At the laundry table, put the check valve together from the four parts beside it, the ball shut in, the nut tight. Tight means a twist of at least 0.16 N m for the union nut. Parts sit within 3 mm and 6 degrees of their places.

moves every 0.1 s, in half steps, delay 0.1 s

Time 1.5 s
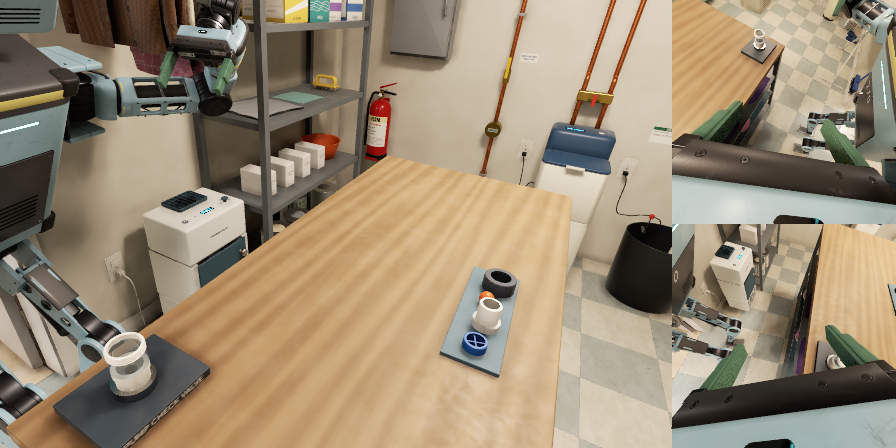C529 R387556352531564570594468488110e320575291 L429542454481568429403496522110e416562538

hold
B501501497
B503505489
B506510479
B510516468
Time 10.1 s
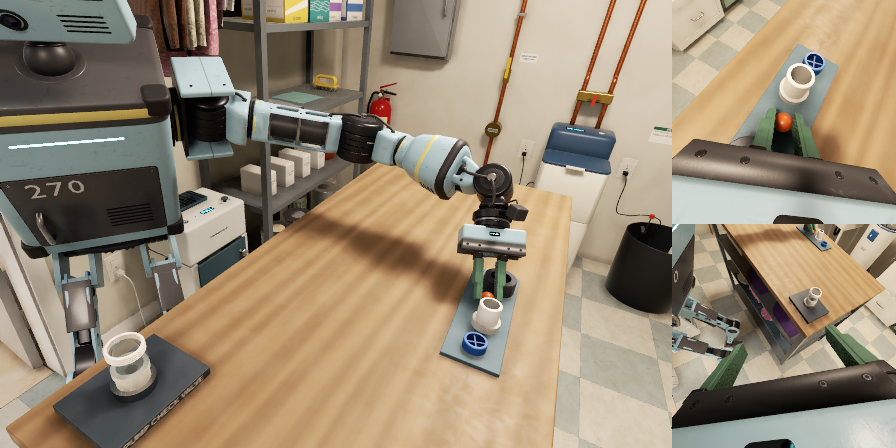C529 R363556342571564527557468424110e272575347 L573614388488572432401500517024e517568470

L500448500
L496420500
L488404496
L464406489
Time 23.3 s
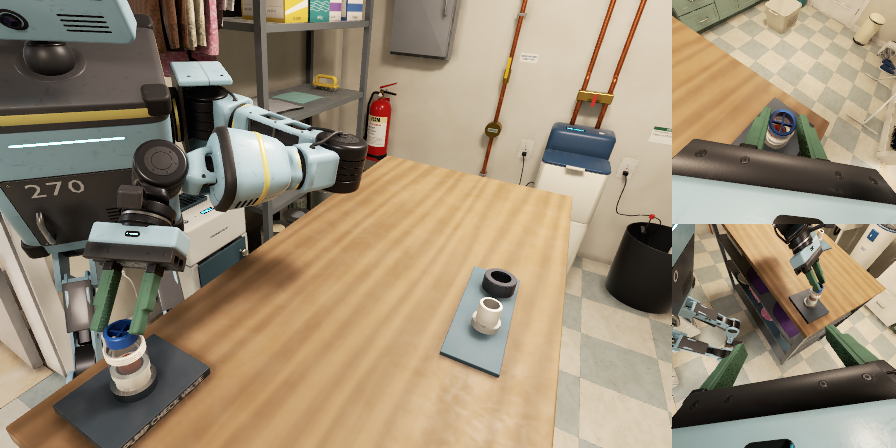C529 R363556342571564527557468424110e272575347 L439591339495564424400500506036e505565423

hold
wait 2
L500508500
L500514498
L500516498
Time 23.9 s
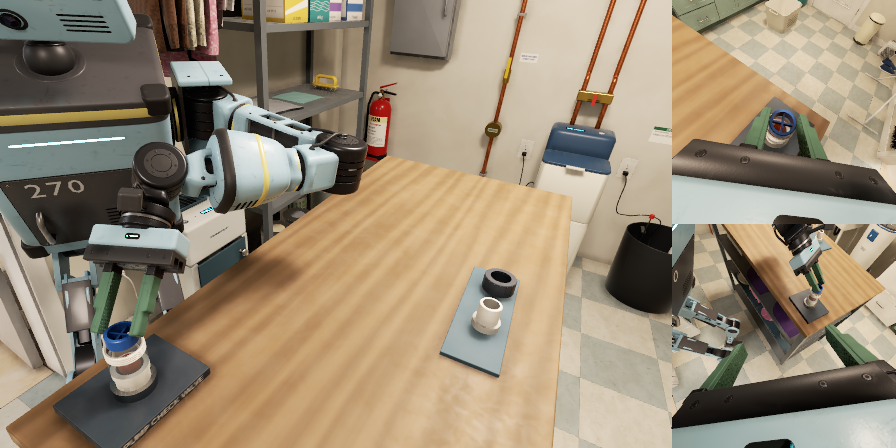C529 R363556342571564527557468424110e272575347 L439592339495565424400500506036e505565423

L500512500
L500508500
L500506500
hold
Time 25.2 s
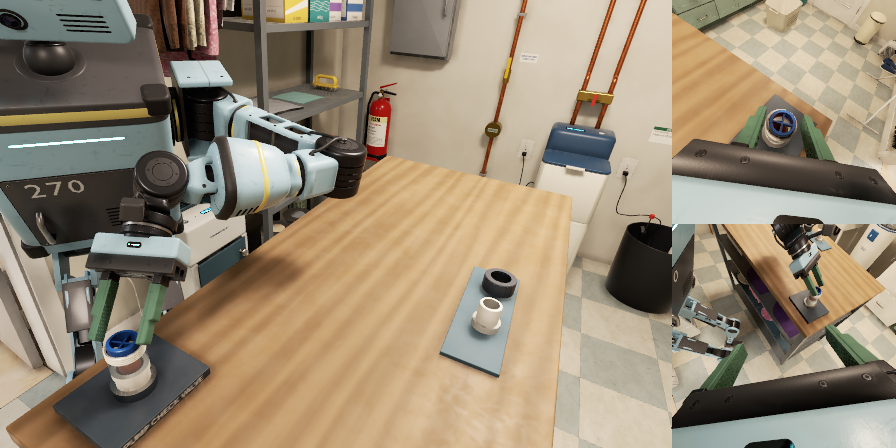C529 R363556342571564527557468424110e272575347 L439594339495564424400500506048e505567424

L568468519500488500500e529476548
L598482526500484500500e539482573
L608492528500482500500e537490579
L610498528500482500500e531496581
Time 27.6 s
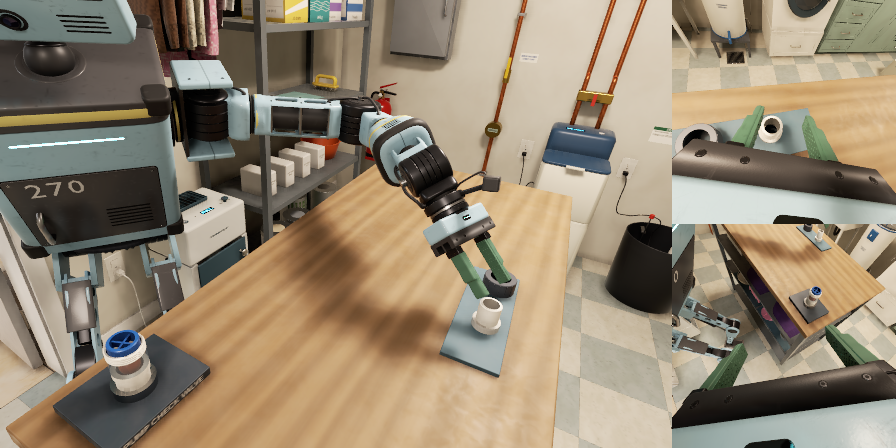C529 R363556342571564527557468424110e272575347 L569598375549565441423500436054e516561480

L504518502500498500500
hold
L500502500
hold
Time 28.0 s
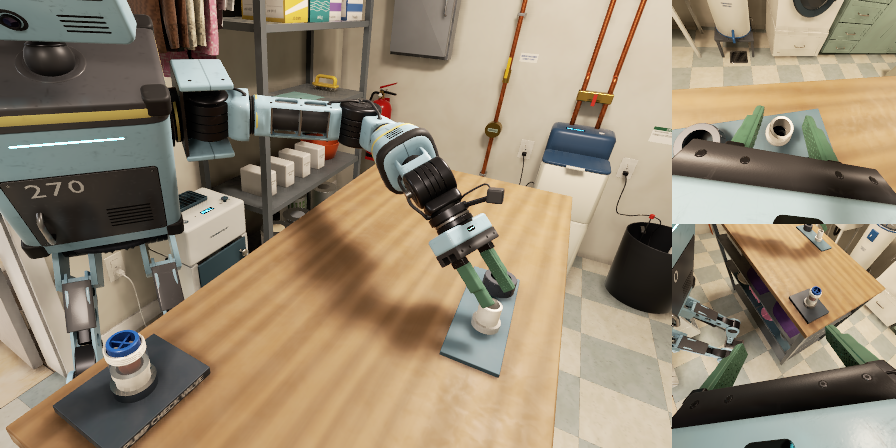C529 R363556342571564527557468424110e272575347 L571602375550564442424500435054e516562479

hold
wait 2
L498512500
L498524500
L500532498
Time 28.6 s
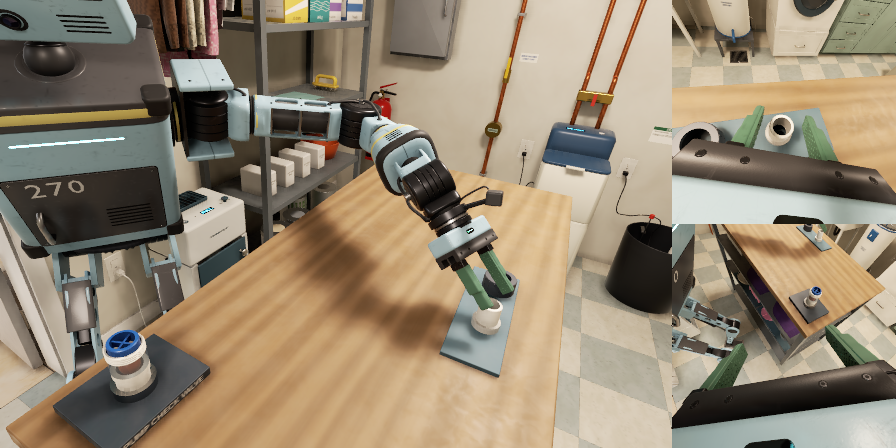C529 R363556342571564527557468424110e272575347 L571604375550564442424500435054e516562479

L500530498
L500528500
L500520500
L500512500
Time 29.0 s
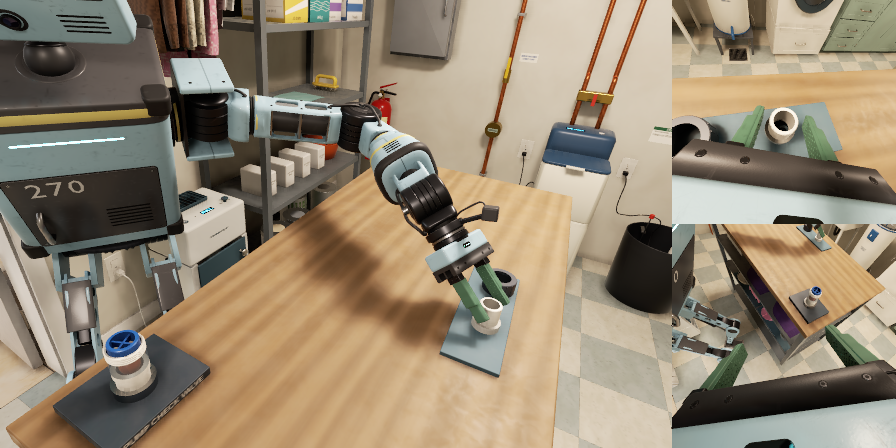C529 R363556342571564527557468424110e272575347 L571610375550564442424500435054e516564478

L500508500
hold
hold
L500500500500500500460
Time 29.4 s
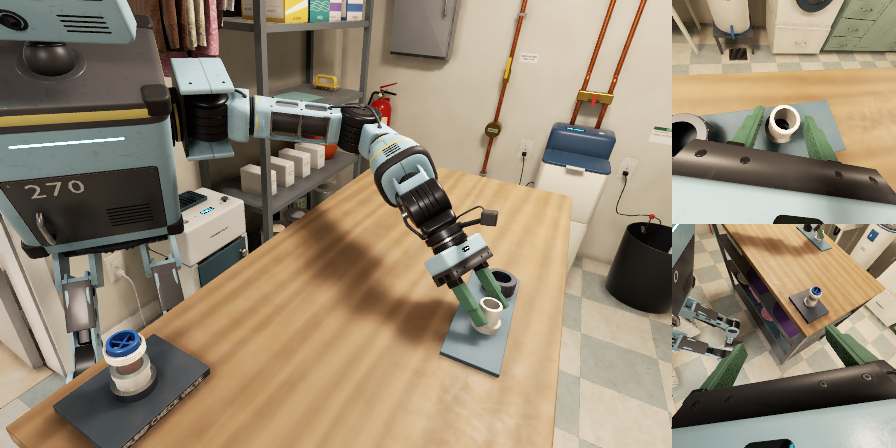C529 R363556342571564527557468424110e272575347 L571612375550564442424500435054e516564478

L500500500500500500460
L500500500500500500460
L500500500500500500490
L500500500500500500490
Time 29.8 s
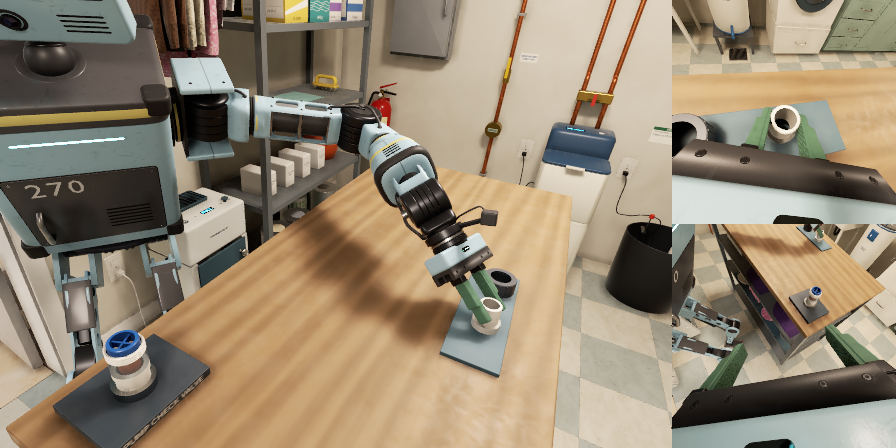C529 R363556342571564527557468424110e272575347 L571612375550564442424500435035e516564478

L500500500500500500490
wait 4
L500476500
L498448500
L494420500500502500500
L486404496
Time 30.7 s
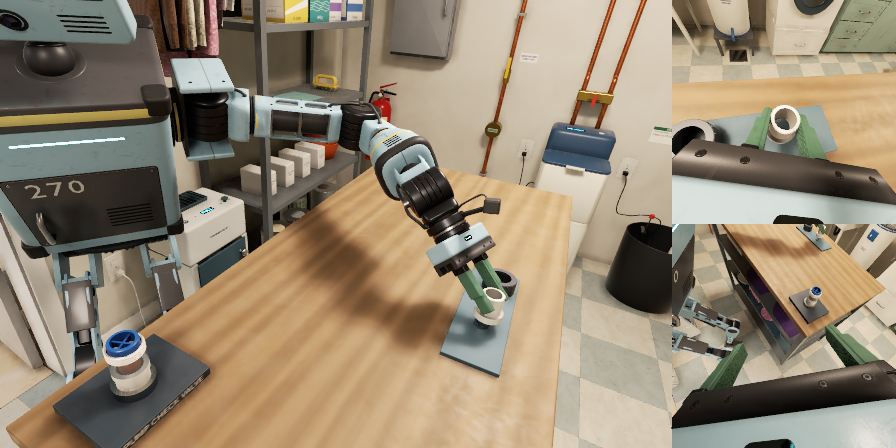C529 R363556342571564527557468424110e272575347 L570604375550564442424500435035e516563479

L460410489500506500500
L432428479500512500500e500480506
L410456474500516500500e500484502
L397480470500518500500
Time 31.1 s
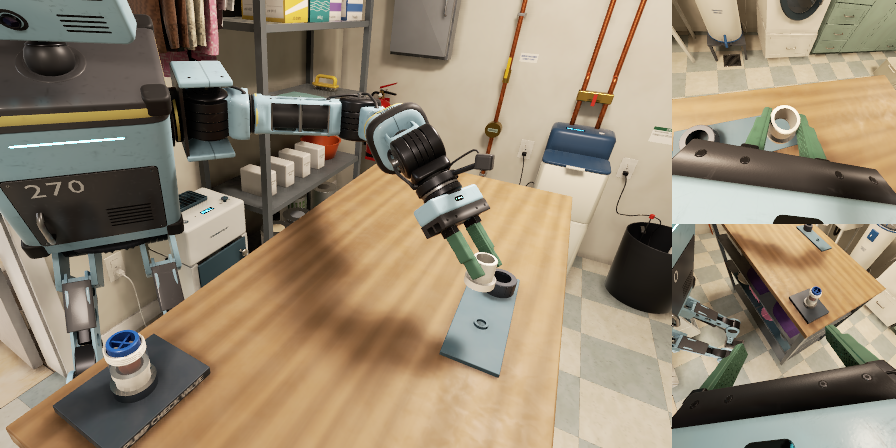C529 R363556342571564527557468424110e272575347 L559586372546564438420500440035e516559480

L391494468500518500500
L389498468500518502500
L389496468500520502500
L389496468500520500500
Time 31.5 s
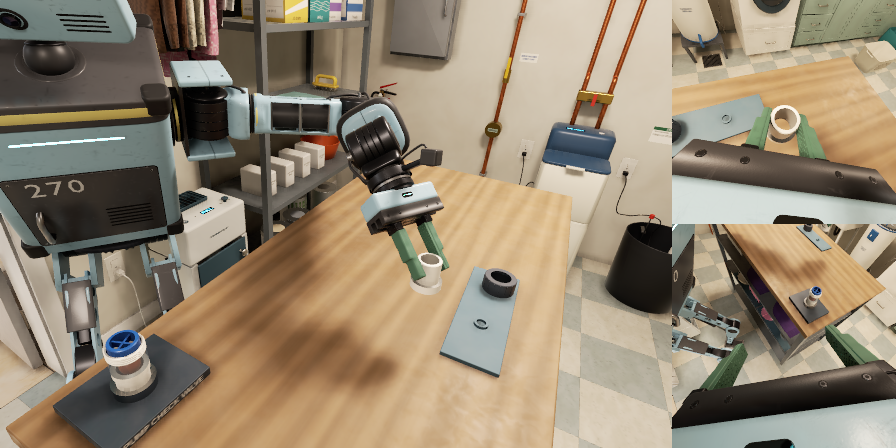C529 R363556342571564527557468424110e272575347 L536585365537564433413500451035e517558479

L389498468500518500500e503498468
L389498468500518500500e503496462
L389496468500520500500
L389496468500520500500
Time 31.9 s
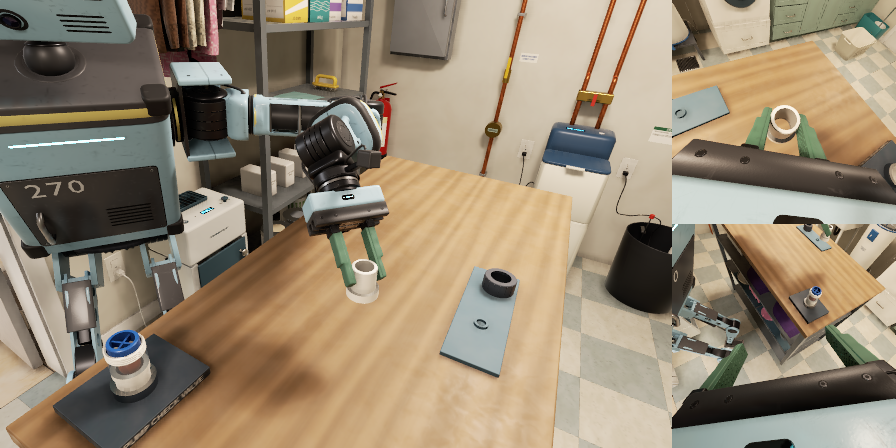C529 R363556342571564527557468424110e272575347 L511584358528564428407500464035e517558472

L389496468500518500500
L389496470500518500500
L389496470500520502500e493498434
L389496470500520502500e487494426
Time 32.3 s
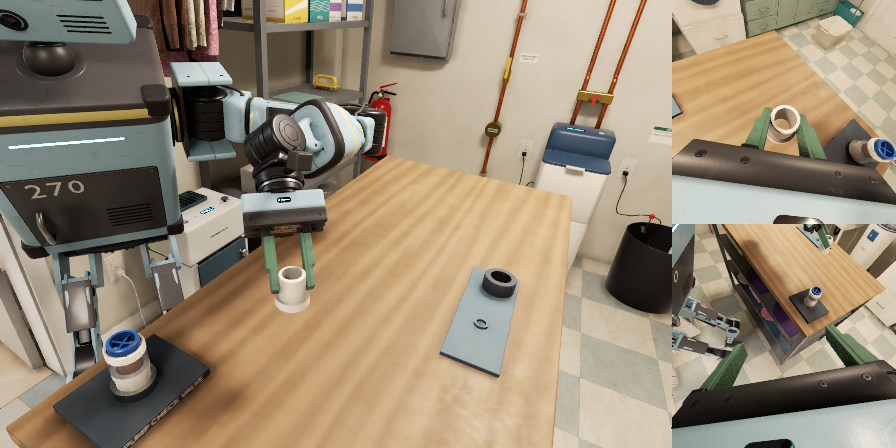C529 R363556342571564527557468424110e272575347 L487583351517564425403500478035e517560460

L389496470500520500500e483498422
L389496470500518500500e479500418
L389498470500518500500e475500418
L389496470500520500500e469498419
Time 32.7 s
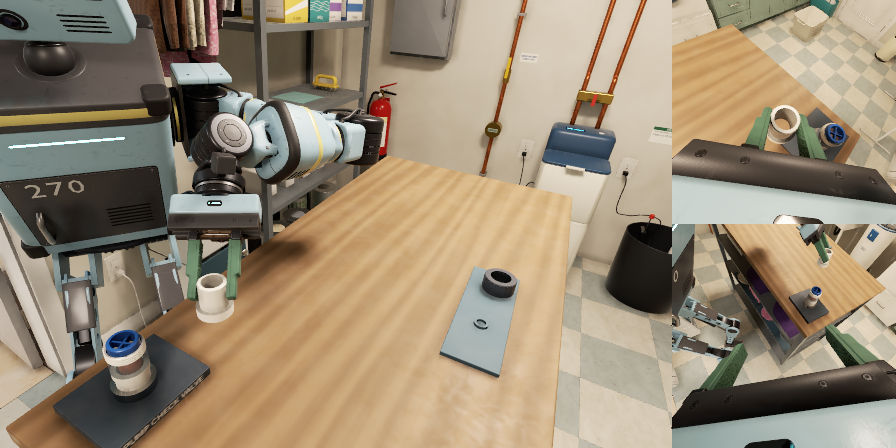C529 R363556342571565527557468424110e272575347 L463582345506564424400500492035e514559443

L391498470500518500500e463502417
L400506474500516500500e461504425
L434518483500512500500e473508454
L468526493
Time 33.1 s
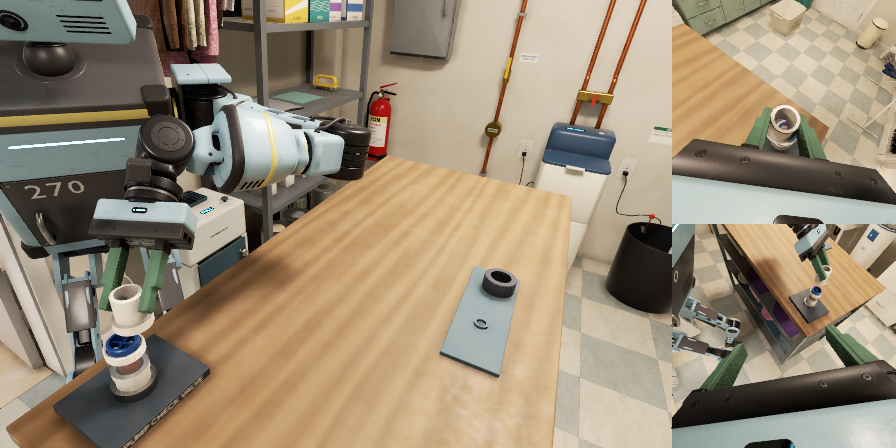C529 R363556342571564527557468424110e272575347 L441583338497564424400500505035e506560425

L490524498
L498512500500502500500
L500504500
L500502500500500500500
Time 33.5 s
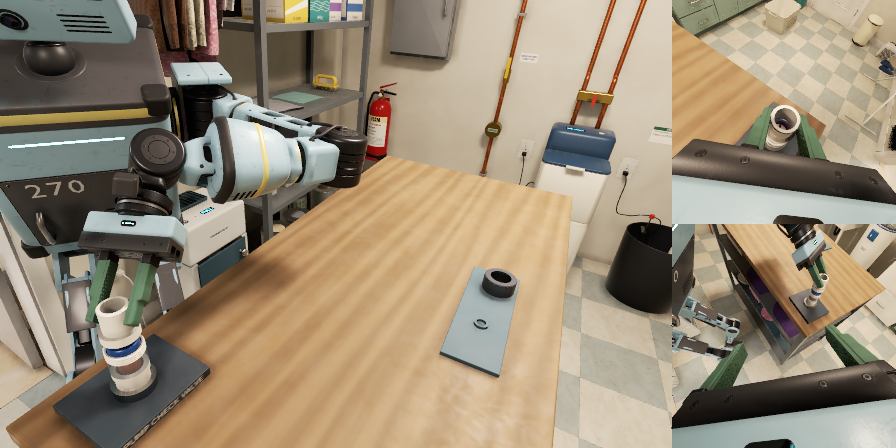C529 R363556342571564527557468424110e272575347 L439587338495564424400500507035e504562423

hold
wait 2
L500508500
L500514500
L500516500
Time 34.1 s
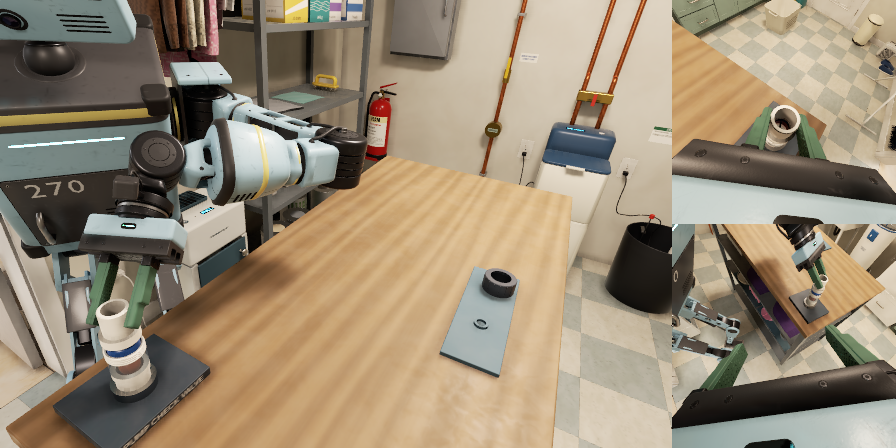C529 R363556342571564527557468424110e272575347 L439588338495564424400500507035e504563423

L500514500
L500510500
hold
L500502500
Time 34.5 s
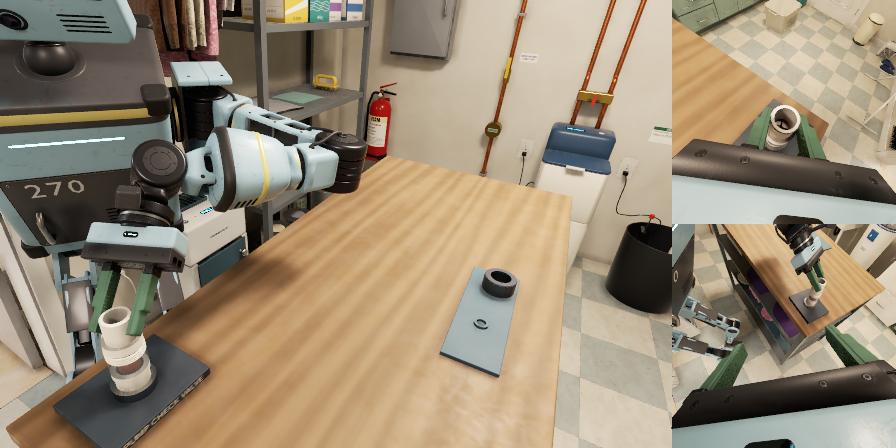C529 R363556342571564527557468424110e272575347 L439591338495564424400500506035e504565423

hold
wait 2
L500500500500500500520
hold
hold
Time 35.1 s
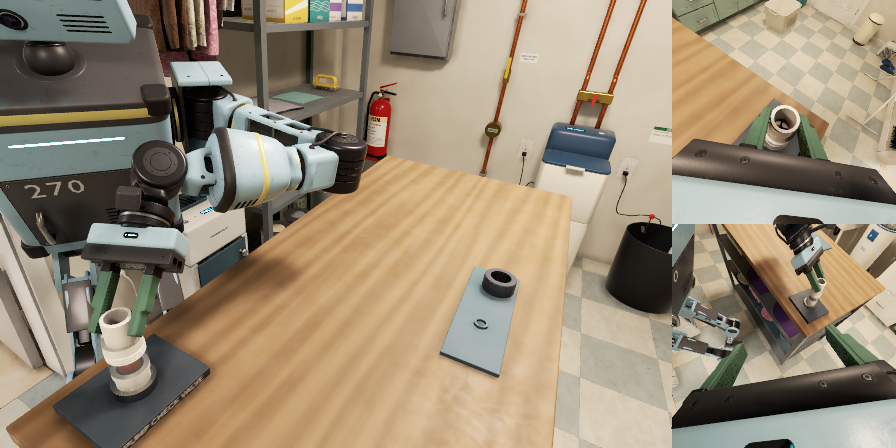C529 R363556342571564527557468424110e272575347 L439591338495564424400500506044e504565423

hold
L500488500
L500466500
L512448506500498500500
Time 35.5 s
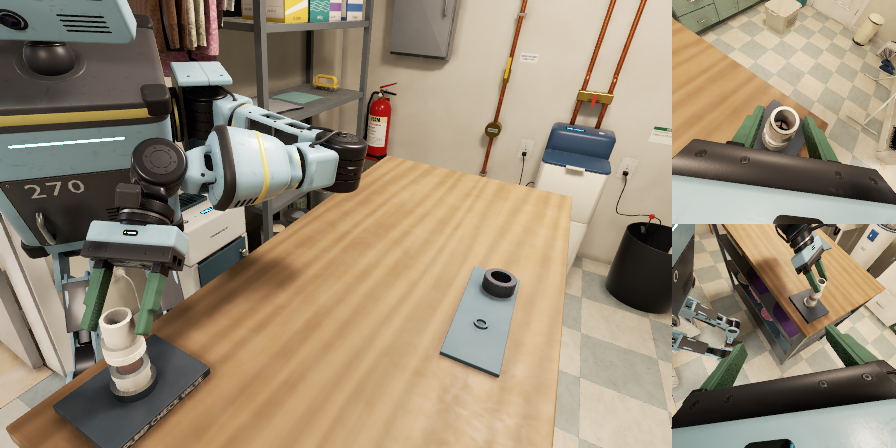C529 R363556342571564527557468424110e272575347 L439589338495564424400500506055e504564423

L536440515500494500500e516460524
L564452525500488500500e529466548
L587476535500484500500e535486567
L599494540500482500500e537498581
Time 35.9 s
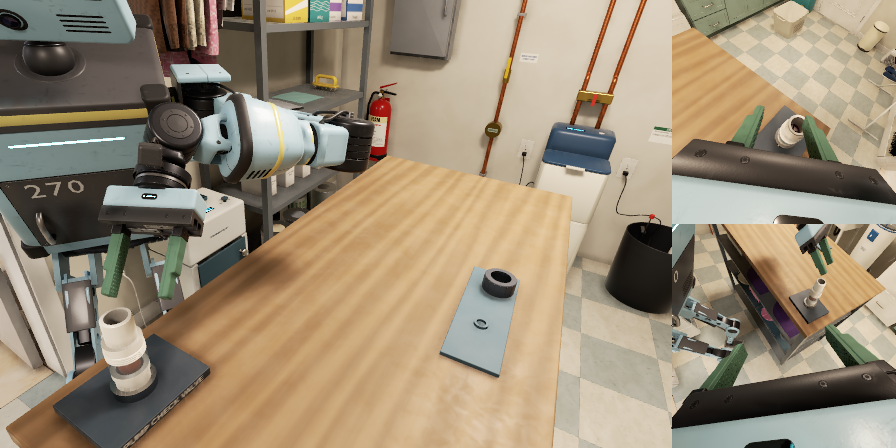C529 R363556342572564527557468424110e272575347 L449578342500564423400500500055e508557428

L603498542500480500500e533502585
L603496542500480500500e530500590
L601500542500482500500e521498588
L601502542500482500500
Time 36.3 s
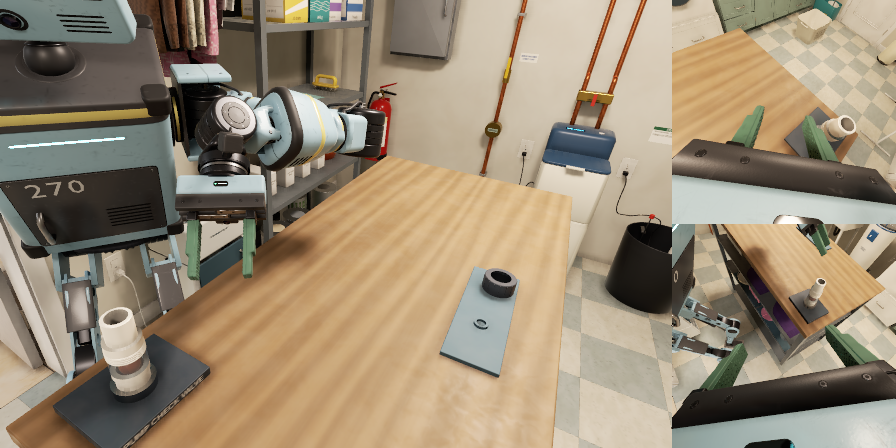C529 R363556342572564527557468424110e272575347 L471578351511564424401500486055e515557447

L603504542500480500500
L603506542500480500503
L603510542502482500500
L601514542500482500504
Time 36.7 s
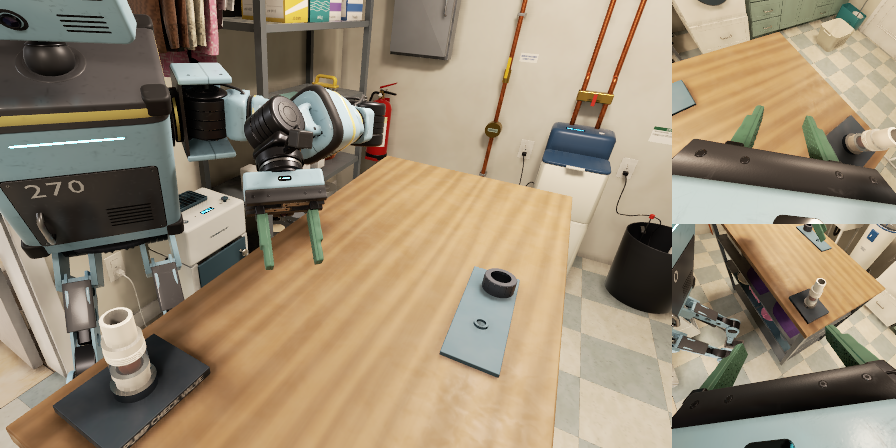C529 R363556342572564527557468424110e272575347 L493579361521564426404500472058e517558465

L601518542500480500500
L601520542500480500500
L599520542500482500500
L599520542500482500505
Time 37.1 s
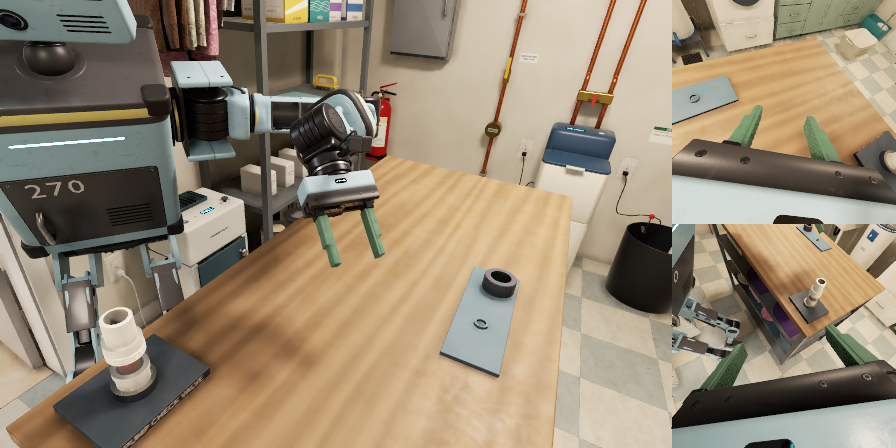C529 R363556342572564527557468424110e272575347 L515583370531564430409500459059e516558481

L599520542500482500500
L601522542500482498500
L601520542500480498500
L599520542500480500505
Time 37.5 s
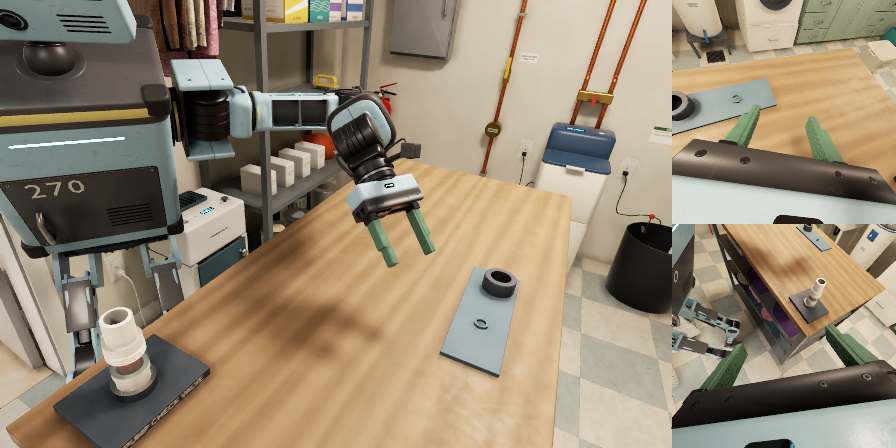C529 R363556342571564527557468424110e272575347 L537587379541564435415500447064e514557491

L599520542500482500500
L599522544500482500500
L599522544500482500500
L599520544500480500505
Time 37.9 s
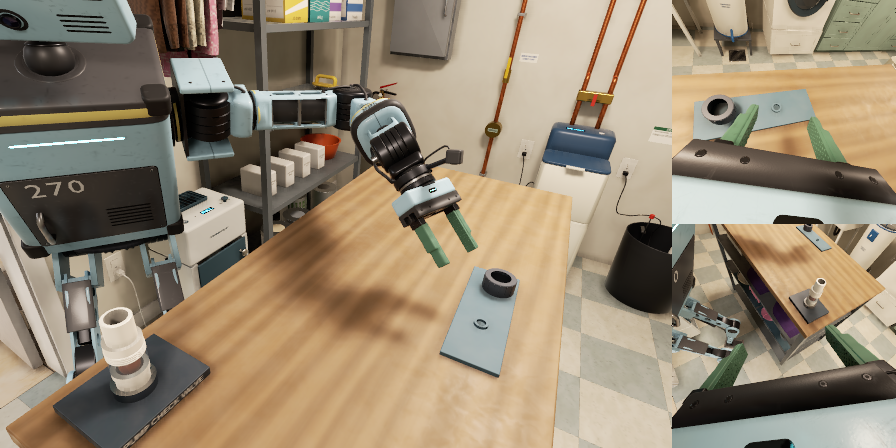C529 R363556342571564527557468424110e272575347 L558592389549564441424500435069e513557495

L599520544500480500500
L593528540500482500500
L583542537500484500500
L560548527500488498500
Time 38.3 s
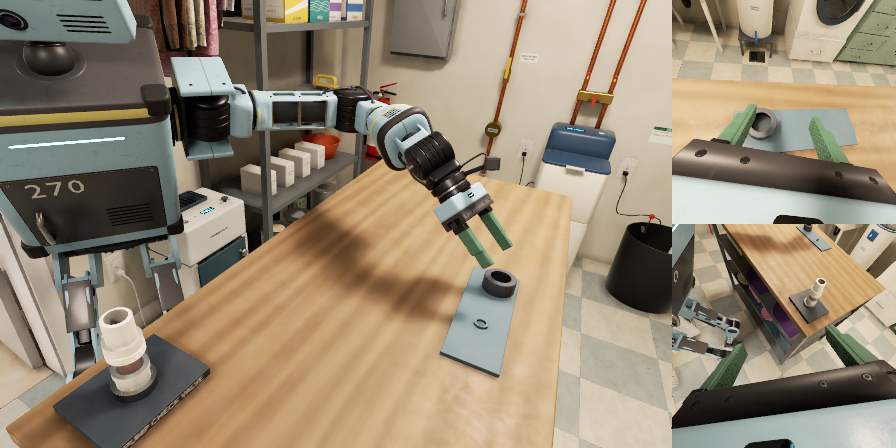C529 R363556342571564527557468424110e272575347 L579598398557565449433499425074e513558495

L530546513
L508532504
L500516502
L498506500
